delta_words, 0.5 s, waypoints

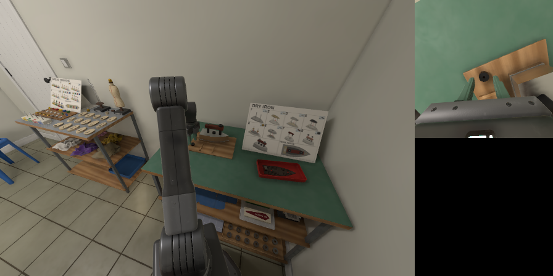R -97 554 719, 0 100 0, 57 0 82, 42. Camera 603, 0 60 80, 100 0 0

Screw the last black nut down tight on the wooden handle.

R down 25 tipaway 0
